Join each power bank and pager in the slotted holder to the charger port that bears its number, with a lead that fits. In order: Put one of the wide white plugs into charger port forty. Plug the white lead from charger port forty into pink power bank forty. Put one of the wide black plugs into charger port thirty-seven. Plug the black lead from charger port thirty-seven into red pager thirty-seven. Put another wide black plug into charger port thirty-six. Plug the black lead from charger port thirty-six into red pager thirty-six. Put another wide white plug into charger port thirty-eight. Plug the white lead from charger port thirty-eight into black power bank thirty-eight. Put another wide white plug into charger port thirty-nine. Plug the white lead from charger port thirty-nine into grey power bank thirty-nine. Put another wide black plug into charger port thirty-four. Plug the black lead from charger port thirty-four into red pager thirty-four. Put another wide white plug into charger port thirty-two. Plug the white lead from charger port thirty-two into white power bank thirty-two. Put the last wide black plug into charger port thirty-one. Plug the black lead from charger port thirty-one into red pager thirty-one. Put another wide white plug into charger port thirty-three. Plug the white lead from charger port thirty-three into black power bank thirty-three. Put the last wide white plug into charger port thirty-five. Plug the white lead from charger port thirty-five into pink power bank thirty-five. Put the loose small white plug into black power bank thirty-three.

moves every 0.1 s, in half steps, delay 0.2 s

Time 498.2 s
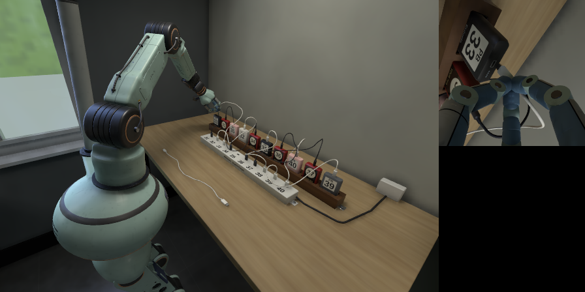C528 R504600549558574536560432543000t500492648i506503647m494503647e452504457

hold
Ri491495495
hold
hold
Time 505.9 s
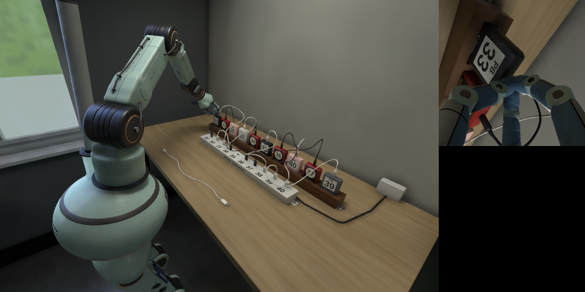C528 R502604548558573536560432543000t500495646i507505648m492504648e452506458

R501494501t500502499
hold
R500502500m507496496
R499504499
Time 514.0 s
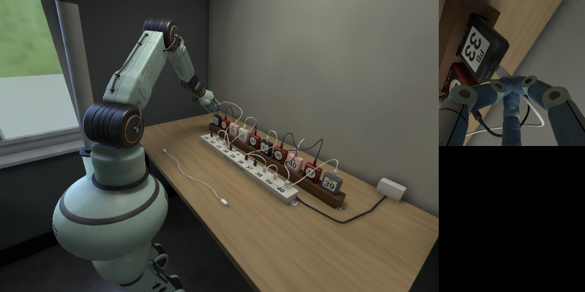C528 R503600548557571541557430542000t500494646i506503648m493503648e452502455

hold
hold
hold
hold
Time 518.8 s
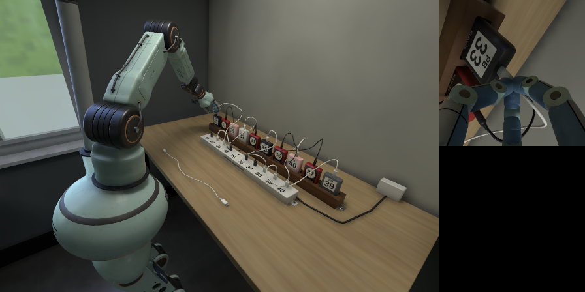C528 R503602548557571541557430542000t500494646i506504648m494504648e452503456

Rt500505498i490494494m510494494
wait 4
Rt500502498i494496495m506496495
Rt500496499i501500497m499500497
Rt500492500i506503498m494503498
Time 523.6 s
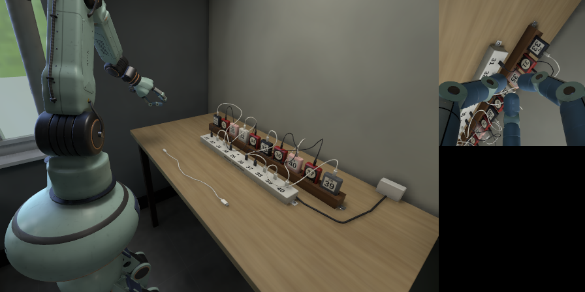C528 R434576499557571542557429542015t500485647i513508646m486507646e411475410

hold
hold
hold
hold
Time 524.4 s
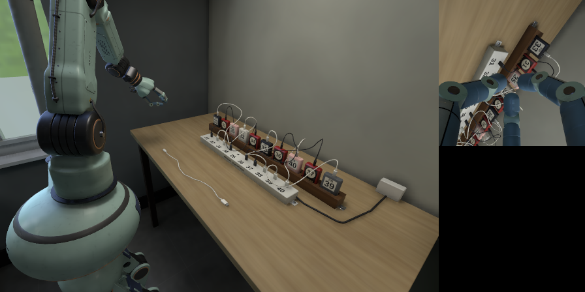C528 R436576500557571541557430542015t500485647i513508646m486507646e411475410

R563548461477484503500
R576554451472480503500
R570550451472478503500
R560542450470478504500
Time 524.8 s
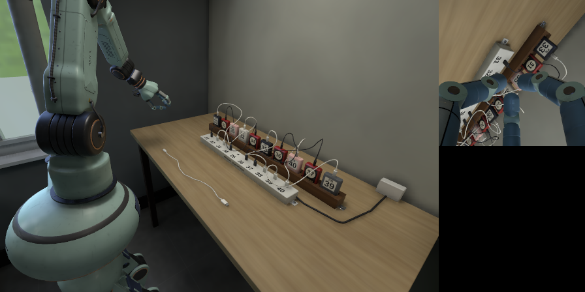C528 R444583495553576538554435554015t500485647i513508646m486507646e416474409

R555534447470478504500
R549524447470480504500
R545520446470480504500
R539516446470478502500
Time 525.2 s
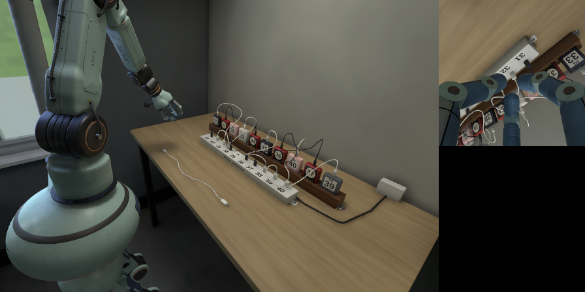C528 R455591485546584530546449572015t500485647i513508646m486507646e421474408

R536514446470478502500
R534512446469478503500
R534510446469478503500
R535510445469478503500
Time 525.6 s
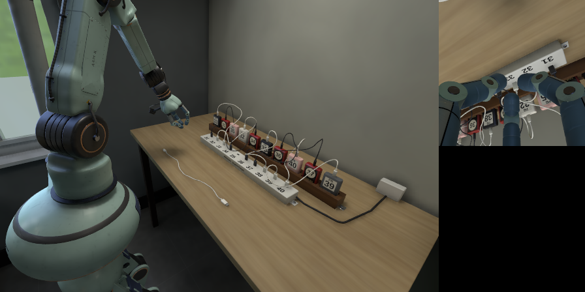C528 R465595471539591516533470589015t500485647i513508646m486507646e426474405

R535512445470478504500
R535512447472478503500
R535510447470480502500
R534510446469480503500
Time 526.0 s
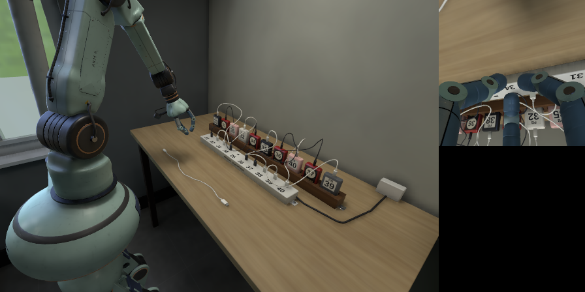C528 R471597460535594504520489597015t500485647i513508646m486507646e429474404

R534512446469478503500
R535512445470478502500
R534512446470478502500
R532512447470478502500
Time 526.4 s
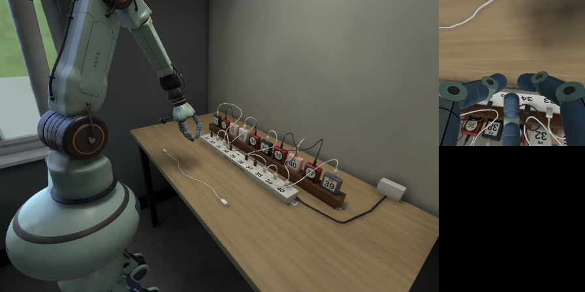C528 R480600447534593487502514599015t500485647i513508646m486507646e434476405

R535512447469478503500
R535512447472480503500
R534512446472480503500
R532512445469478503500
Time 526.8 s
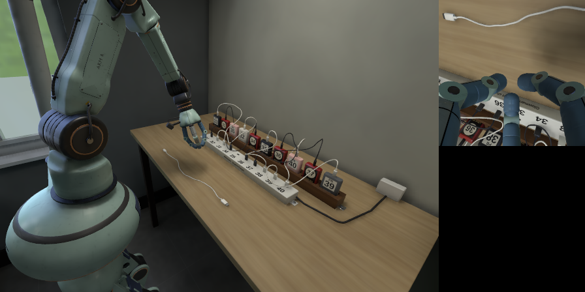C528 R487603435535590472485535593015t500485647i513508646m486507646e438478407

R534514446470478502500
R535518445470480502500
R535524442470480502500
R535538439472480503500
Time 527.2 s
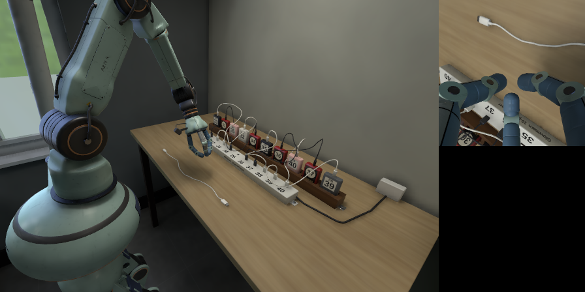C528 R494606422538583459470553579015t500485647i513508646m486507646e444481410

R535550436473480502500
R533564438476482502500
R529570445482486502500
R517546466489492500500
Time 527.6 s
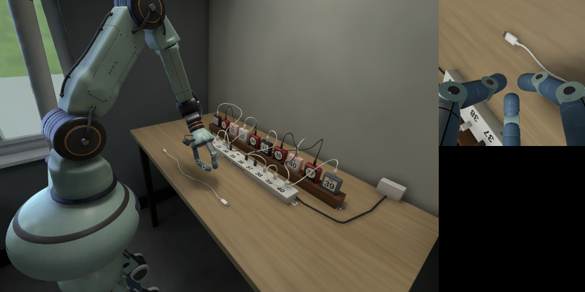C528 R502614408543574449458567561015t500485647i513508646m486507646e454490415

hold
R497502500
R499500501
hold
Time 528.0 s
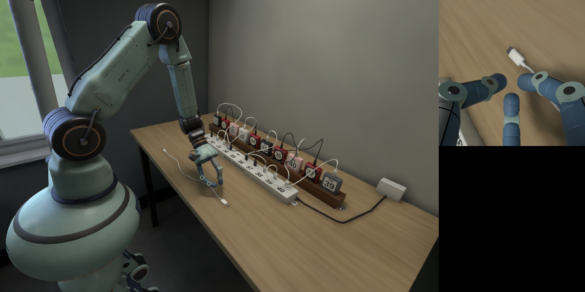C528 R505622402545571446455571554015t500485647i513508646m486507646e459495417

hold
hold
R501498501
hold
hold
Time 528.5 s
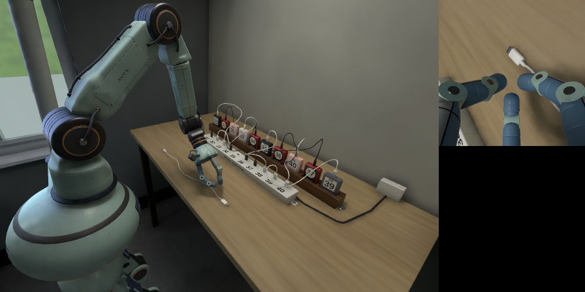C528 R505622402545571446455571554015t500485647i513508646m486507646e459495417

hold
R510528473500506500500
R519554449500510500500
R517550460
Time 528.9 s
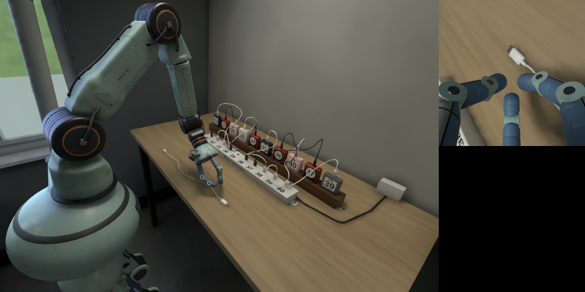C528 R506622402545571446455571554015t500485647i513508646m486507646e459495417

R508528486
R500516497
R500512500500500500500
R501508499
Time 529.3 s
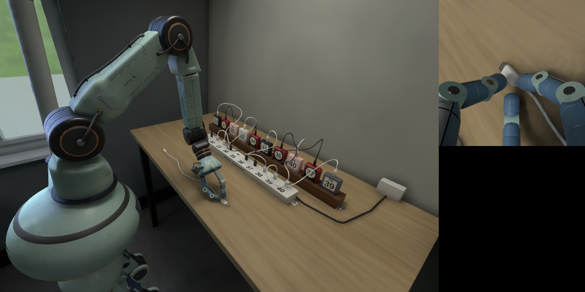C528 R509632395543571444457571556015t500485647i513508646m486507646e467502418

R501506499
R501502496
Ri500500501
R504500496
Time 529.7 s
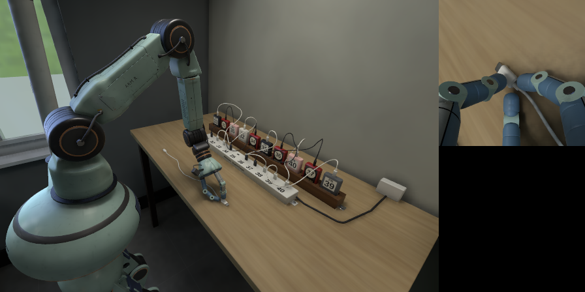C528 R509633394543571444457571556014t500485647i513507646m486507646e468504418

R504502496
R503504497
R500506500
R500506500m500501501
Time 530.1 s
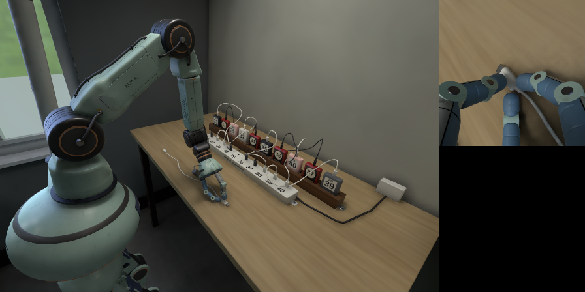C528 R509633394543571444457571556013t500485647i513506646m487507646e469504418

Ri501503501m500502501
Rm500503501
Ri501504501m500504501
Ri501505501
R501506499m500505502
R501508499i501506502
Rm500506502
Ri501507502m499507502
Ri501508502
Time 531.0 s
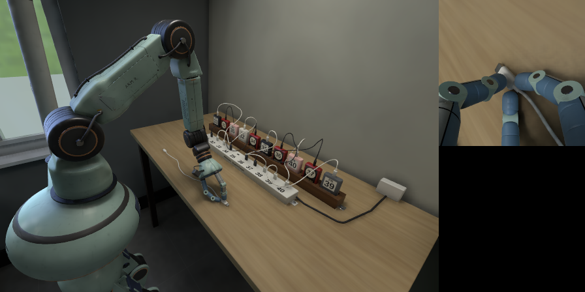C528 R509634394543571444457571556012t500485647i513505646m488505646e469504418

Rm498508502
Rt500505500i496503502m504503502
R500508497i496501501m504501501
R500510497t500505500i496500501m505500501
Rt500505500i495500500m505499500
R501506499t500505500i496501501m505500501
Rt500505498i495501498m505500498
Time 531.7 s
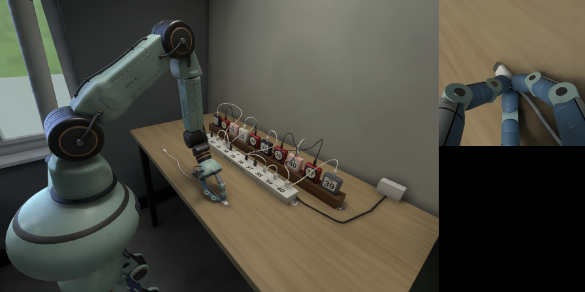C528 R509634394543571444457571556003t500490647i509502646m492502646e469505418

Rt500508496i491498496m509498496
R503508497t500509495i490498495m510498495
Ri490498496
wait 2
Rt500508496
hold
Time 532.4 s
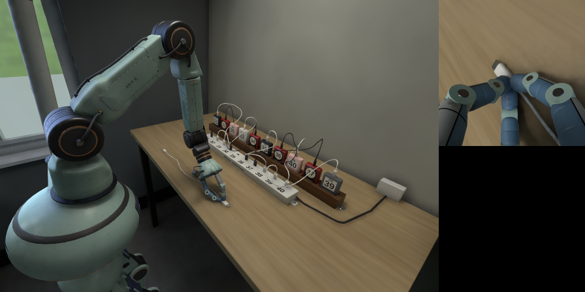C528 R509634394543570444457571556001t500491647i508501646m493501647e469505418

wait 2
R500500497
R500494497
R501486499
R500476500
R500466500
R500458500
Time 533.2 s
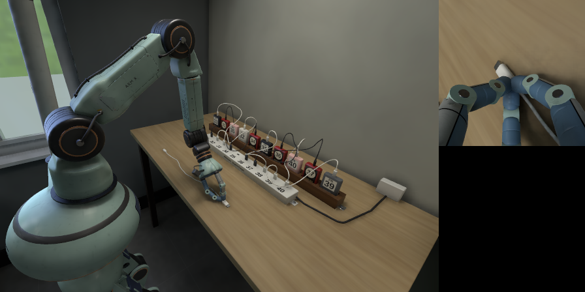C528 R509633393543571444457571556000t500492647i507503647m494503647e469503417

R500452500
R500452500
R500470500
hold
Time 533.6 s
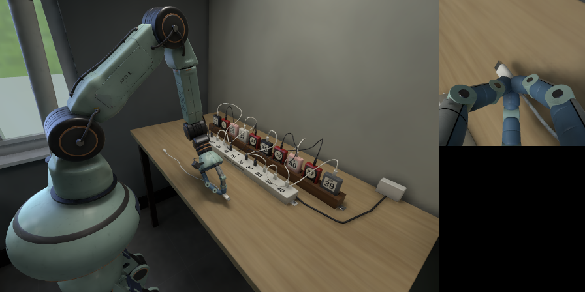C528 R509623394543571444457571556000t500492647i507503647m494503647e463494412

hold
hold
hold
hold
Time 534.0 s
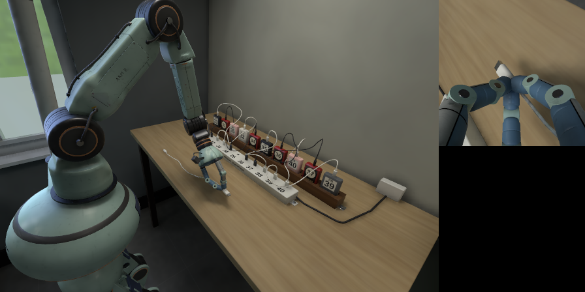C528 R509620394543571444457571556000t500492647i507503647m494503647e462493412

hold
R499502499
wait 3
R496490507511510500500
R490482516523522500500
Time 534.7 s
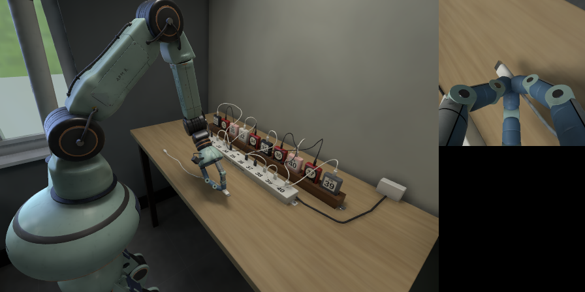C528 R509620393543571444457571556000t500492647i507503647m494503647e462493412

R487478518528526500500
R489478517527524498500
R487478516528524497500
R487480516530524498500
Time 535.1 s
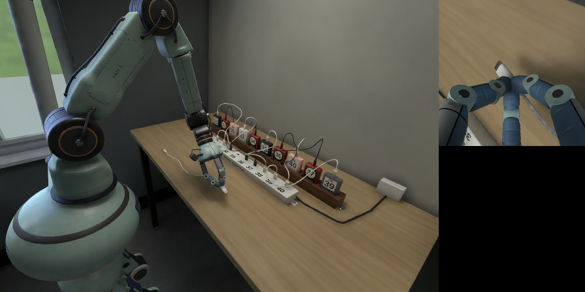C528 R507617397535579450467561572000t500492647i507503647m494503647e457487406

R490480516528524500500
R490480516528524500500
R490480518528524500500
R492480520527524498500
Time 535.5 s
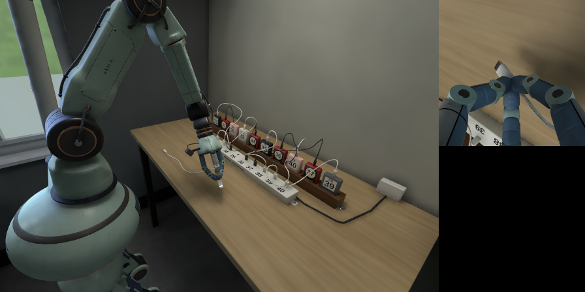C528 R505613400530587460481546587000t500492647i507503647m494503647e453482401

R493482521528522497500
R495484523528522497500
R497484523528524497500
R500484525530524498500
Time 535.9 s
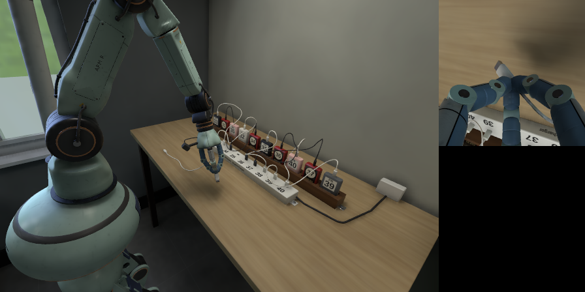C528 R503609405525593474497527596000t500492647i507503647m494503647e448477395

R503486528530522498500
R504488532530522496500
R506488534527522496500
R507488535527524496500
